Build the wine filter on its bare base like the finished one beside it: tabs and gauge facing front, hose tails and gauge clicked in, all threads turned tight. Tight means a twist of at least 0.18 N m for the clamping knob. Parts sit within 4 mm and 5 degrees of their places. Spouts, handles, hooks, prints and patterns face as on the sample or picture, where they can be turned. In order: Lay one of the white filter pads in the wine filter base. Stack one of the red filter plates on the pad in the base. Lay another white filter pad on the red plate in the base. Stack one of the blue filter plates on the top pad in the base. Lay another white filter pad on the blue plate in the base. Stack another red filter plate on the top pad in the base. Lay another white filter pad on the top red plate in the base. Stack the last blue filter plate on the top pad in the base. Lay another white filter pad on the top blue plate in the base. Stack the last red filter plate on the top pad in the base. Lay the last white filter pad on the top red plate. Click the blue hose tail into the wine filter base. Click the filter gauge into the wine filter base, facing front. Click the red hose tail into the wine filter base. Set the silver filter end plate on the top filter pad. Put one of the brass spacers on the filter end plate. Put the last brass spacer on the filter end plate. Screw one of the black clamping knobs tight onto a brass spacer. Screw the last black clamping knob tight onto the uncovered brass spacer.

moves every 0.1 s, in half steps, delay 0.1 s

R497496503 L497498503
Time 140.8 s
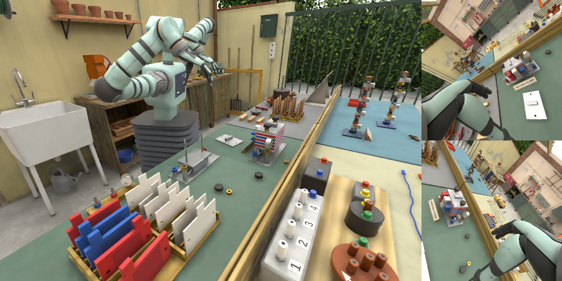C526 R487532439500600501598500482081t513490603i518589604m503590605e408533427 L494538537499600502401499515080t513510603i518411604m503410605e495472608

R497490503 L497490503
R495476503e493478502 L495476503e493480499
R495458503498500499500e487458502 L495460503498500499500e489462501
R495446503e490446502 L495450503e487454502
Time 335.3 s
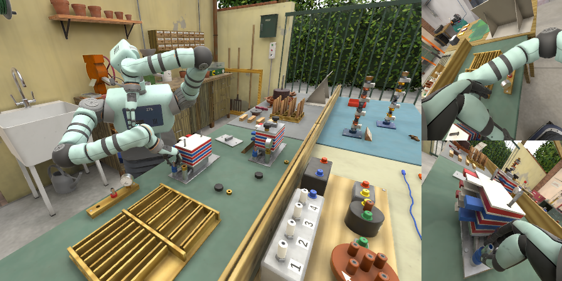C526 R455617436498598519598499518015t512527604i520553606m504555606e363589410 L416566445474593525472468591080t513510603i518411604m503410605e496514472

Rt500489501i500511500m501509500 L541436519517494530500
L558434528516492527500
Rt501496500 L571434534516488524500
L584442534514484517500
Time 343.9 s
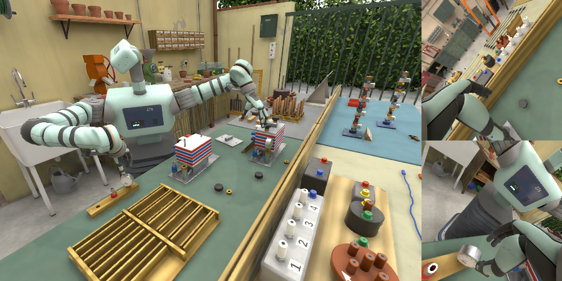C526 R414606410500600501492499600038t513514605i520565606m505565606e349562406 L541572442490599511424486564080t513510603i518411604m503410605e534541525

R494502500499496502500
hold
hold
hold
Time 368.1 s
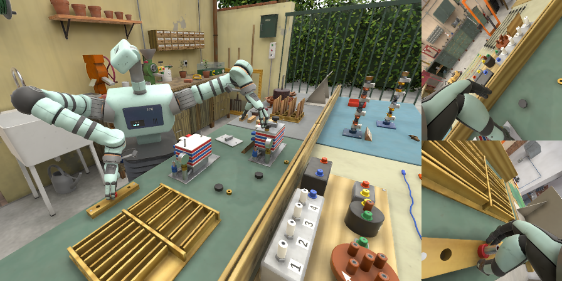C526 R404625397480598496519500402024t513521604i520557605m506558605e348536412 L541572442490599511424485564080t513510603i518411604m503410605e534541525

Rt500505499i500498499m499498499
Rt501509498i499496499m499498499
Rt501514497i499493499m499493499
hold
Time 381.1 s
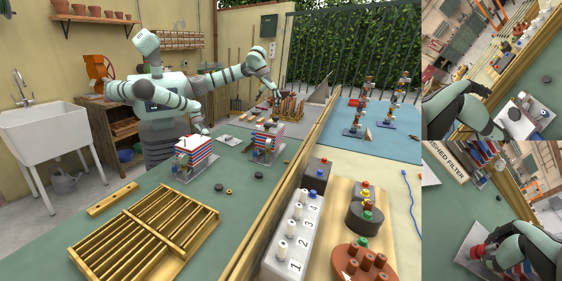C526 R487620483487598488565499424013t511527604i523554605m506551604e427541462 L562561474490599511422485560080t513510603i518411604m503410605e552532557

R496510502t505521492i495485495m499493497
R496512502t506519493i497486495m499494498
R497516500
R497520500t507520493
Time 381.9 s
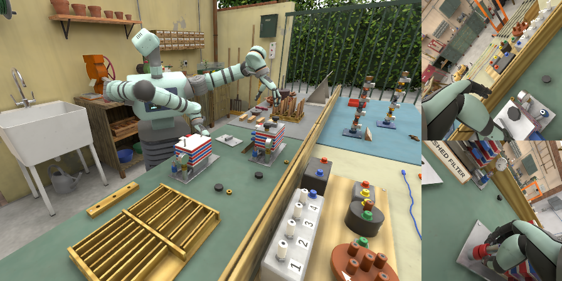C526 R487621483488599488565498424013t508527603i521554605m504551604e427542462 L562561474490599511422485560080t513510603i518411604m503410605e552532556

Rt508530486
R494508500t508529487i497484495m500488495
R494500500t508530486
R496496499
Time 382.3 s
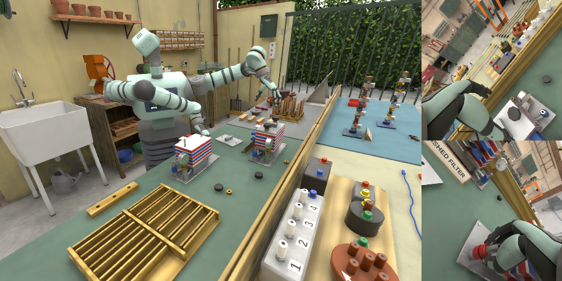C526 R487621483488598488565499424012t508527603i522553605m504551604e427542462 L562561474490599511422485560080t513510603i518411604m503410605e552532556

R496490499t507526488i496486495m500489495
Rt507522491i496488496m500491496
R496494502t507518494i497490497m500493497
Rt506516495i498490497m500494497
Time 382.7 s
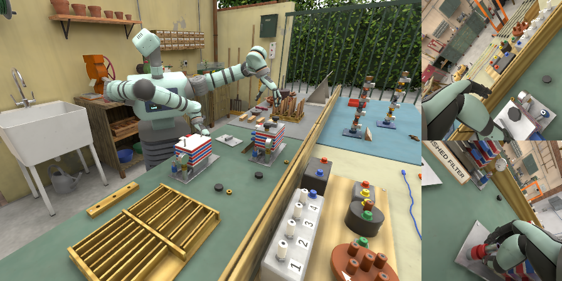C526 R487620483487598488566499424013t509527603i521554605m504552604e427541462 L562561474490599511422485560080t513510603i518411604m503410605e552532556

Rt504512496i498492497m501496498
R497496500t503508498i498494498m501498499
R497492500t502508498
R499488502t502513496i498491497m500495498
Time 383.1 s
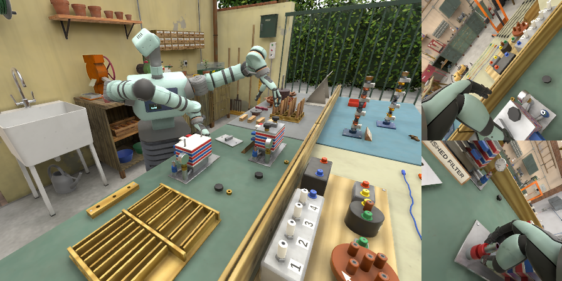C526 R487619483487598488566499424015t511526604i520555605m505552604e427540462 L562561474490599511422485560080t513510603i518411604m503410605e552532557

R499488502t502519493i498488496m499493497
R497488500t502521492m499492496
R496486502t503522492i498488496
R496486502i498487496m500492497
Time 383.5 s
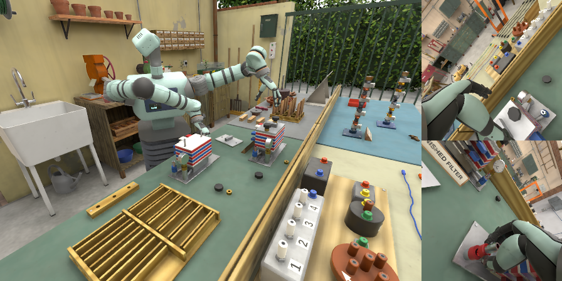C526 R487617483487598488566499424014t509527603i520555605m504552604e427539462 L562561474490599511422485560080t513510603i518411604m503410605e552532557

Rm500491497
hold
Rt504519493i498488496m500492496
Rt504517494i498489497m500493497
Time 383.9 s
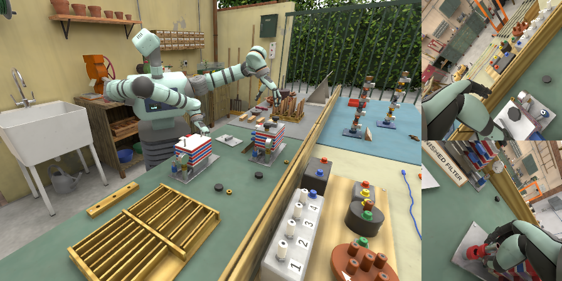C526 R487616483487598488566499424013t509527604i521554605m504552604e426538462 L562561474490599511422485560080t513510603i518411604m503410605e552532557

Rt504515495i498490497m500494497
R499498502500500494500t504514496i497491498
R497500503501500490500t503513496m500495498
R497502503501500493500i498491497
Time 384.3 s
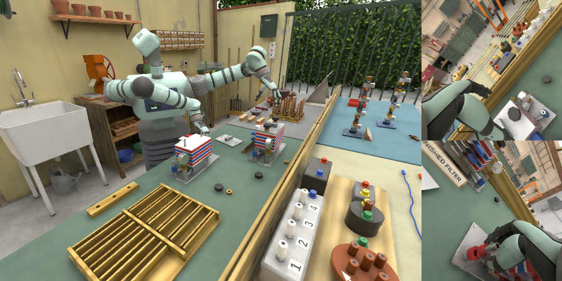C526 R487617483491599488565497424014t509526604i520555606m504552604e426538461 L562561474490599511422485560080t513510603i518411604m503410605e552532557

R497504500t503513496i499492497m501496498
R497504500t503512496
R499504502
R499502502t503514496i498491498m500494498
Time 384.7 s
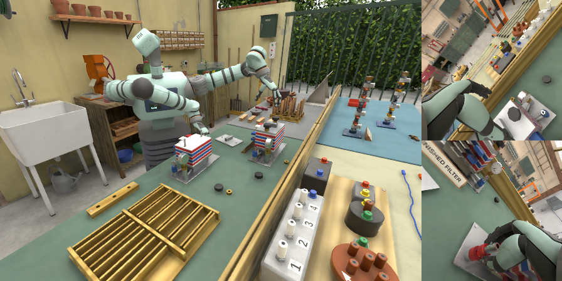C526 R487618483492599488565496424014t509527604i521554605m505552604e426539461 L562561474490599511422485560080t513510603i518411604m503410605e552532557

Rt503517494i498490497m499493497
Rt503519493i497489496m499492496
Rm499492497
Rt504517494i498490497m500493497
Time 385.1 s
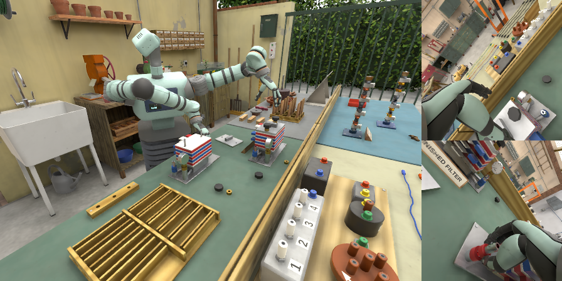C526 R487618483492599488565496424013t508527603i520554605m505552604e426540461 L562561474490599511422485560080t513510603i518411604m503410605e552532557

R497500500t505518494i498489497m500492497
R497504500
R497504503
R497502503
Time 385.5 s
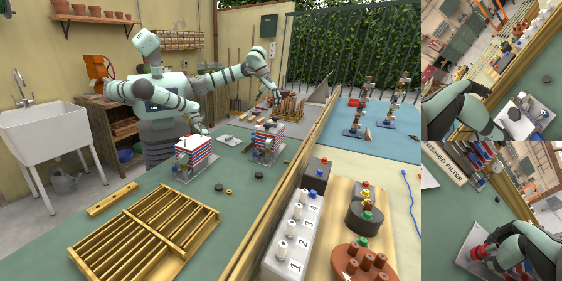C526 R487620483492599488565496424014t508527604i521554606m505552604e426540461 L562561474490599511422485560080t513510603i518411604m503410605e552532557

Rt504516495i498490497m500493498
Rt504515495m500494498
R497498500i498491497
Rt503514496
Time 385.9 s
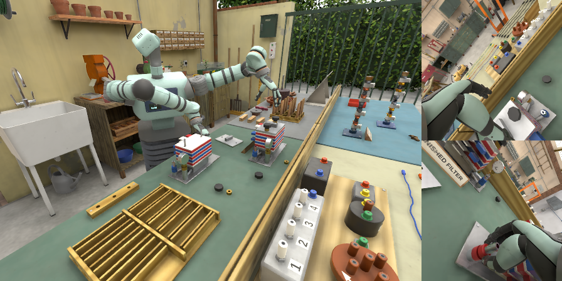C526 R487620483492599488565496424014t509527604i521554606m505552605e427541461 L562561474490599511422485560080t513510603i518411604m503410605e552532557

Rt503513496i498492497m500495497
hold
Rt502507498i499496499m500498499
Rt500501500i500500501m500500501
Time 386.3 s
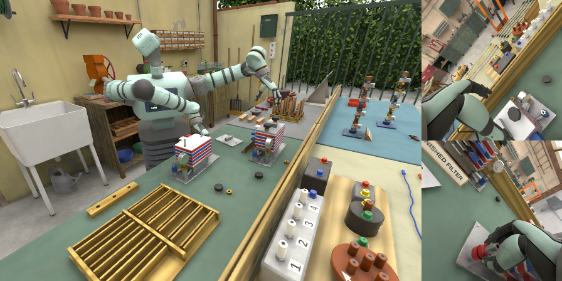C526 R487620483492599488565496424014t509526604i520554605m505552604e426541461 L562561474490599511422485560080t513510603i518411604m503410605e552532557

Rt500499500i500501500m500501501
Rt500498500i500501500m500501500
Rt500498500i500502500m500502500
R497496503t500498500i500503500m500503500
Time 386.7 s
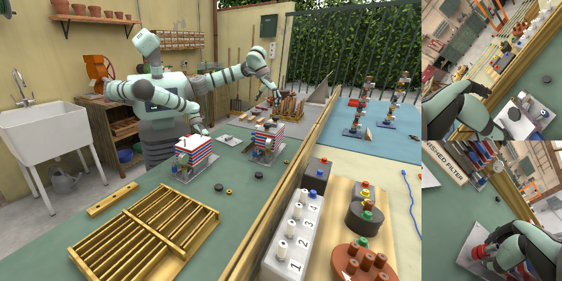C526 R487620483492599488565496424019t508524604i521557606m505554605e426541461 L562561474490599511422485560080t513510603i518411604m503410605e552532557

Rt502493500i500506500m500507500
Rt503494500i500504499
Rt503495500m500505500
Rt502498500
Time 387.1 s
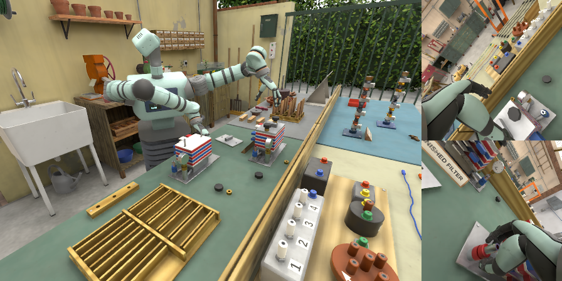C526 R487620483492599488565496424029t510519604i521561605m505560605e427541461 L562561474490599511422485560080t513510603i518411604m503410605e552532557

Rt502499500
hold
R497496500
hold
R497494500
R497490500
R499488502
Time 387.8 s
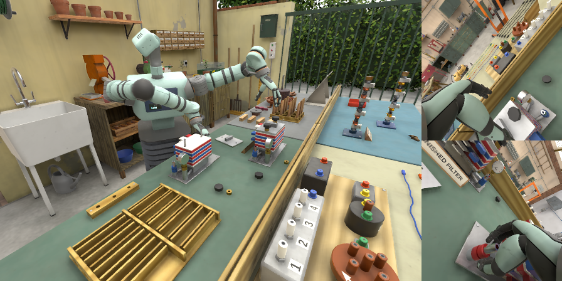C526 R487619483492599488565496424031t513517604i521561605m505561605e426540461 L562561474490599511422485560080t513510603i518411604m503410605e552532557

R499488502
R497488500
hold
hold
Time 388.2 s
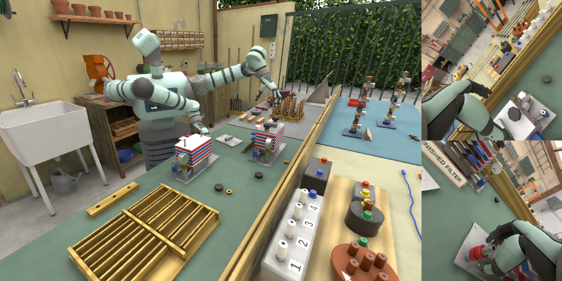C526 R487617483492599488565496424031t513517604i521561605m505561605e426539461 L562561474490599511422485560080t513510603i518411604m503410605e552532557

hold
Rt500504500i499496500m501495500
hold
Ri500496500
Rt500503500i500496500m500495500
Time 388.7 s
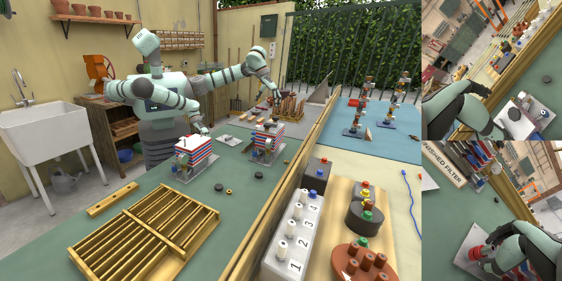C526 R487617483492599488565496424024t513521604i520558605m506557605e426539461 L562561474490599511422485560080t513510603i518411604m503410605e552532557

Rt500503500i500496500m500495500
Ri500496500m500495500
Rt500503500i500496500m500495500
Rt500503500i500496500m500495500
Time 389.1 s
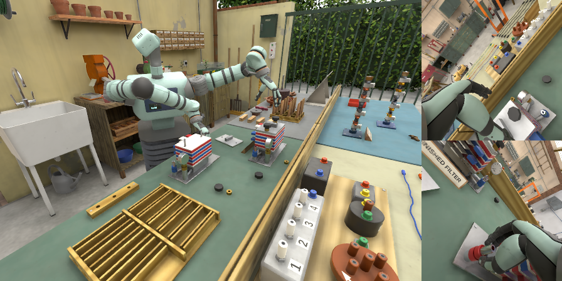C526 R487617483492599488565496424017t513523604i520554605m506552605e426539461 L562561474490599511422485560080t513510603i518411604m503410605e552532557

Rt500503500i500496500
Rt500503500i500496500
Rt500503500i500501500
Rt500504500
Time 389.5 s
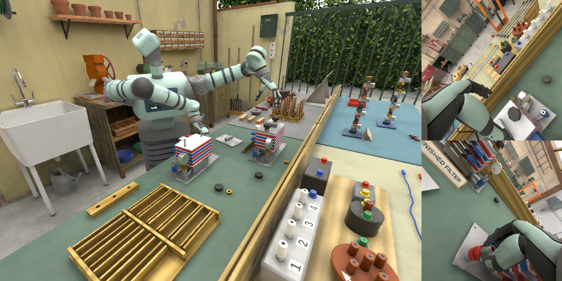C526 R487617483492599488565496424010t513526604i520550605m506548605e426539461 L562561474490599511422485560080t513510603i518411604m503410605e552532557

hold
Rt499500500i500499500
Rt500503499i500497499m499497499
Rt500504498i499496499m499496498
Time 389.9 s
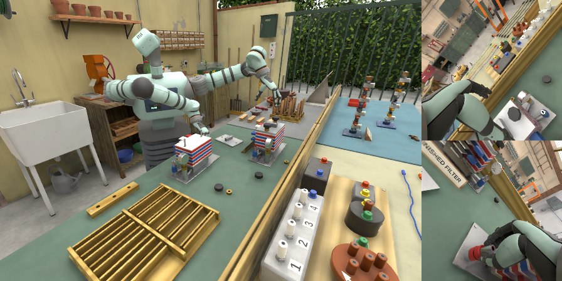C526 R487617483492599488565496424009t513528604i520551605m506548605e426539461 L562561474490599511422485560080t513510603i518411604m503410605e552532557

Rt501506498
Rt501506498i499497499
Rt501508498i499496499m500497499
hold
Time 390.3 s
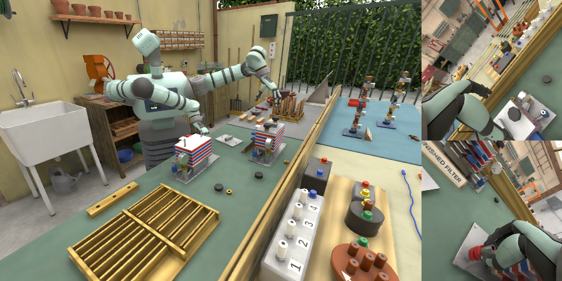C526 R487618483492599488565496424007t513529604i520551605m505546604e426539461 L562561474490599511422485560080t513510603i518411604m503410605e552532557

Rt500507498
Ri500495499
R499500502
R499504502t500507498
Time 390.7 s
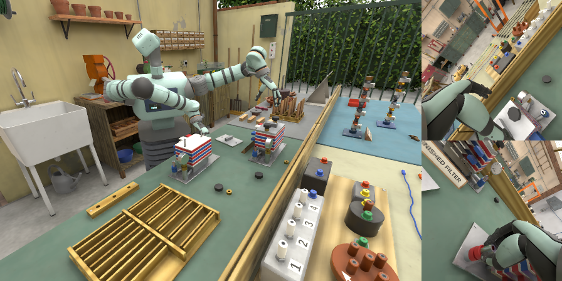C526 R487618483492599488565496424006t513530604i520551605m505546605e426539461 L562561474490599511422485560080t513510603i518411604m503410605e552532557

R497510500
R496516502t501509497i499495498m500496498
R496520502t501510497i499494498
R497520500t502511497m500495498
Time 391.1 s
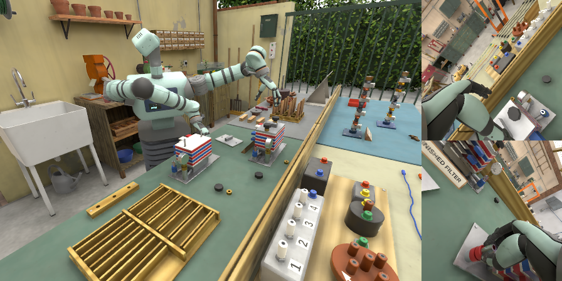C526 R487618483493599488565495424006t512530603i520551605m505546604e426540462 L561561475490599511422485560080t513510603i518411604m503410605e552532556

R497520500
hold
hold
R496512502
R496504502
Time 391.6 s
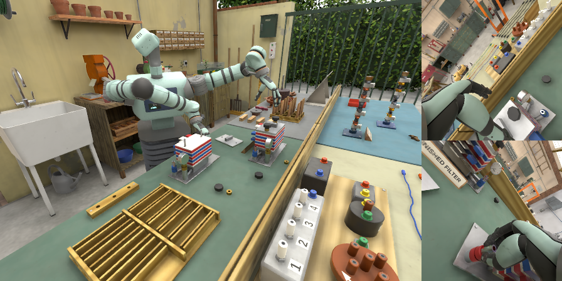C526 R487618483493599488565495424006t512530604i520550605m505545604e426540461 L562561474490599511422485560080t513510603i518411604m503410605e552532556

R496498502
R496494502
R497494503
R499494502t501511496
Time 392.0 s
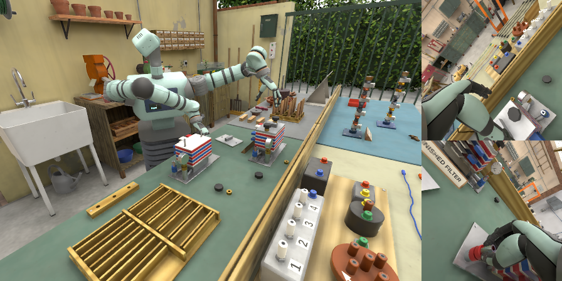C526 R487618483492599488565496424005t513530604i521550605m505546605e426539461 L562561474490599511422485560080t513510603i518411604m503410605e552532556

hold
hold
R499490502
R499486502
R499482502t501512496i498493498m499493497
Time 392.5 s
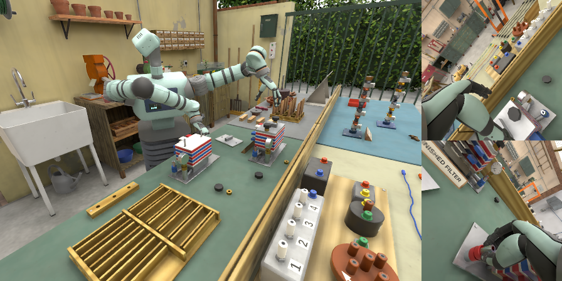C526 R487618483492599488565496424006t513530604i521550605m505546605e426539462 L562561474490599511422485560080t513510603i518411604m503410605e552532557

R497480503498500499500
R497478503
R499480502
R499480502t501512496i499491497m501498499
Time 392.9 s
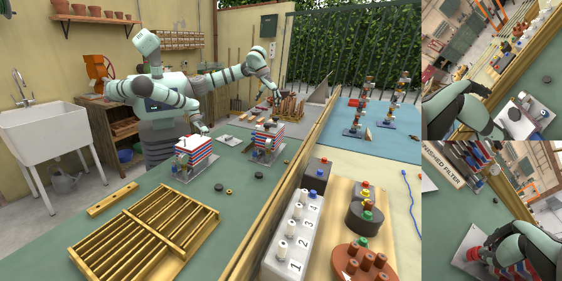C526 R487615483492599488565496424003t513531604i520550606m504542604e426537462 L562561474490599511422485560080t513510603i518411604m503410605e552532557

hold
hold
hold
hold
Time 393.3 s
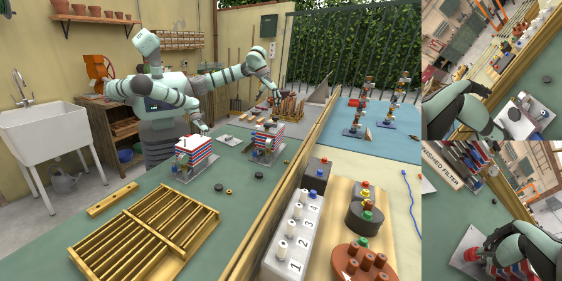C526 R487614483492599487565496424002t513531604i521549605m504541604e426536462 L562561474490599511422485560080t513510603i519411604m504410605e552532557

hold
Rm499500500 Li501500500m501500500
Li502500500
Lm502500500
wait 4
R499498502t500509497i498494498 L490508512500490500500t500498501i500505501m500503500
Rt500503499i499498499 L481522523500476500500t500492501i500511501m500508500
Rt500499500i500501500m500501500 L473534535498460499500t500488501i500514501m500512500
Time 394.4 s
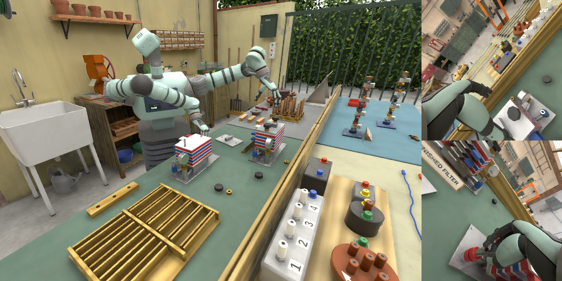C526 R487614483492599487565496424002t512531604i521549605m504541603e426536462 L561563476489599510418485556080t513510604i520414605m505412605e552532558

R497494500t500499500i500501500m500502500 L468544544498444499500t500488501i500512500m500512500
R497490500t500498500i500502500m500503500 L467546548499436502500i500511500m500512500
R499486502t500498500i500503500m500504501 L468544547499434502500t500494499i500509500m500512500
R497480503t500495500i500506500m500508501 L470538542499434502500t500497498i500504500m500505500
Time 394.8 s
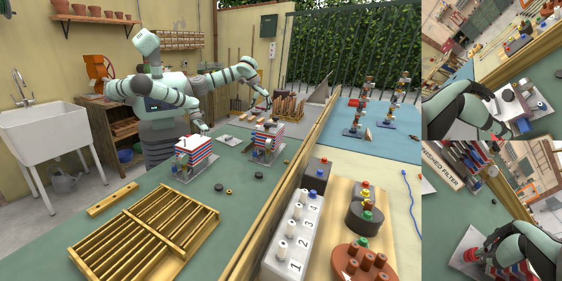C526 R487613483492599487565496425006t512529604i521551605m504543603e425535462 L555572484486599504404486523058t513497606i520428605m505425605e551532561

R496472502t500489500i500510500m500515501 L471536541499432504500t500494499i500503500m500505500
R497460500t500487500i500512500m500518501 L471534541500432506500t500498500i500503500
R497448500i499508500m501514501 L469532540502432504500t501484499i500511499m500510498
R491432498500506500500 L468532538503434503500t500497500i500501500m500502500
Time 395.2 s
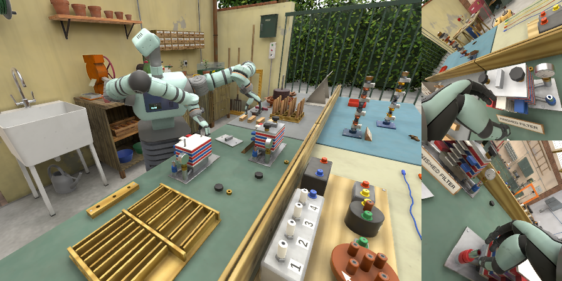C526 R487606483492599488565496425030t512518604i521562606m504559605e423529462 L548581494484599494407483467045t513492605i520434606m505433605e552534560

R481420492498512499500m501503500 L466532540505434504500t500496500i500501500m500502500
R457422477498516496500e456450484 L466530540506432505500t499502500i500495500m500497501
R434432460500522494500m500501500e439458470 L468528538506432505500
R419454447500526494500e432468463 L465528536507434504500
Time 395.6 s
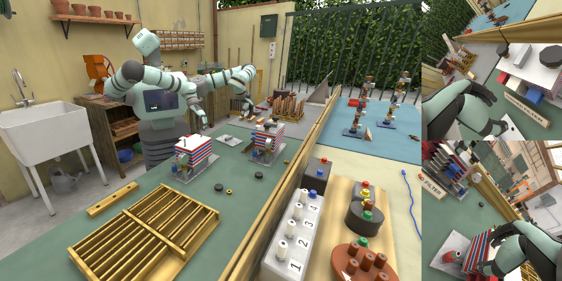C526 R480590479494599488558494419037t512514604i520564605m506564605e414518459 L542589502486598490437483425038t513486605i520436605m505436605e553537559

R410476440500526494500 L463528537509434502500
R408490435500526494500 L465528538510434501500
R408496435500528497500 L466530537511434499500
R409496434500530500500 L465532536511434499500
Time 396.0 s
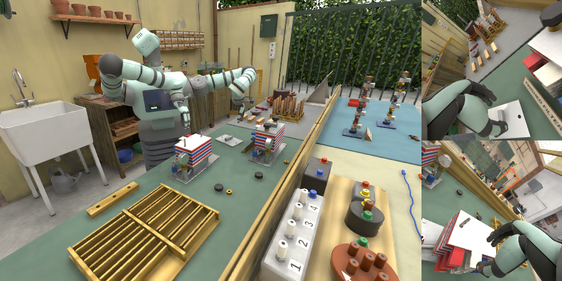C526 R461585466496599489540491409038t512514604i520564605m505564605e396514450 L535596510490599490482488402039t513487604i520434605m505435605e554541560

R410496430502530501500 L463532534511434499500
R412494428502532501500e413504476 L464534533511434496500
R412492428502532501500 L466536531511434496500
R412488428503532503500 L468542528511436496500
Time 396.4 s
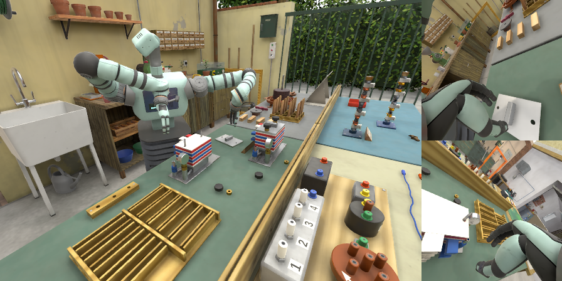C526 R442584450495599491518492402038t512514604i520564605m505564605e376514446 L527605517496600495531496405039t513487604i520434605m505435605e554545564

R414482428503534505500 L472546524510440495500
R417478428502534507500 L481538516505452497500
R418474426502534507500 L492528509503468497500
R418470426500532506500 L496514505
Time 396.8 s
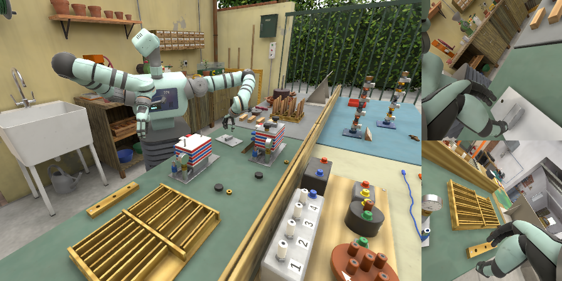C526 R424580435490599496494495400038t512514604i520564605m505564605e358512447 L523614522499600500566500425039t513487604i520434605m505435605e553546568

R418468426500530506500 L496502502500496500500
R419466429502526504500
R422468434500522503500 L499496502
R441474453499516504500
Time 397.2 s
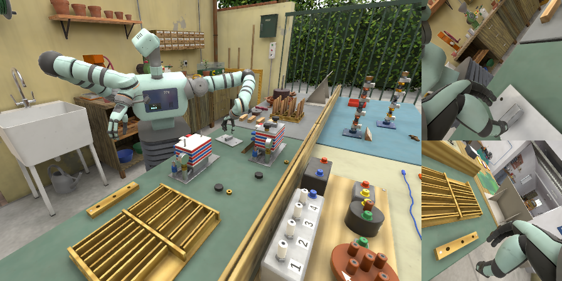C526 R409574421487599500475497403038t512514604i520564605m505565605e348512451 L523616522500600500570500428039t513487604i520434605m505435605e553546568

R462482471500510503500
R482492485499504502500
hold
R497498500
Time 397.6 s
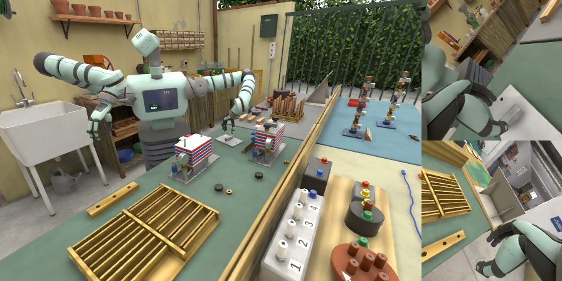C526 R400571413486599501467496406038t512514604i520564605m505565605e342512453 L523616522500600500569500428039t513487604i520434605m505435605e553546568

hold
hold
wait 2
L499498504
hold
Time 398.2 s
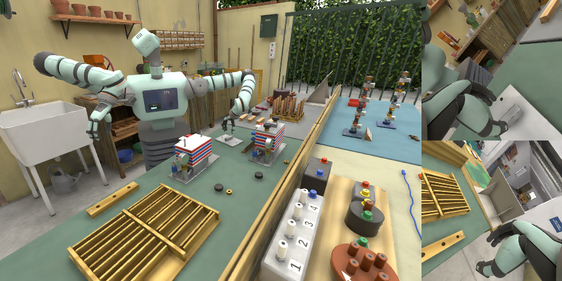C526 R400571413485599501467496406038t512514604i520564605m505565605e342512453 L523616522500600500569500428039t513487604i520434605m505435605e553546568

L500496503
L499496502
hold
L499504502
L497516503
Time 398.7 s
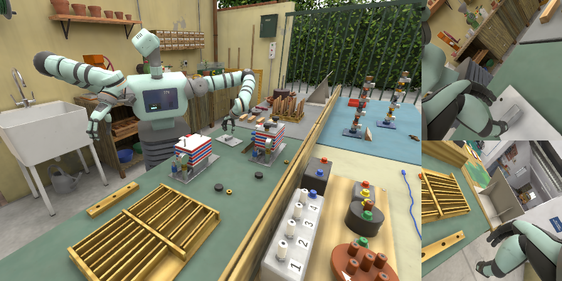C526 R400571413485599501467496406038t512514604i520564605m505565605e342512453 L523616522500600500569500428039t513487604i520434605m505435605e553546568

L497530503
L499540502
L499538502
L499532502
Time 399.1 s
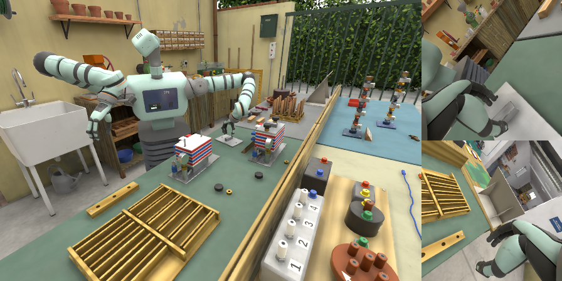C526 R400571413485599501467496406038t512514604i520564605m505565605e342512453 L523622522500600501569501428039t513487604i520434605m505435605e554550567

L497520503
L497506503
hold
hold
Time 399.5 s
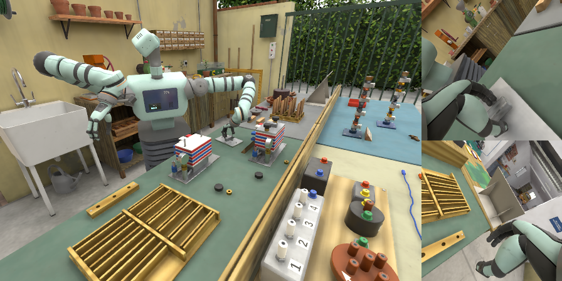C526 R400571413485599501467496406038t512514604i520564605m505565605e342512453 L523628522500600500569500428039t513487604i520434605m505435605e554554567

Lt502486500i498512500m498513500
Lt502482500i499510501m498512501
Li499510501m498513500
Li499510500m500509500
Lt500489498m500509498
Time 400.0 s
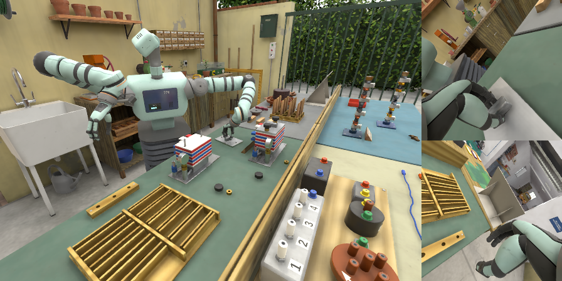C526 R400571413485599501467496406038t512514604i520564605m505565605e342512453 L523627522500600500569500428015t514473605i518445606m503446606e554554567

L497498500t501484496i499510498m501514496
Lt501479494i499513496m501516494
Lt501475491
Lt501471488
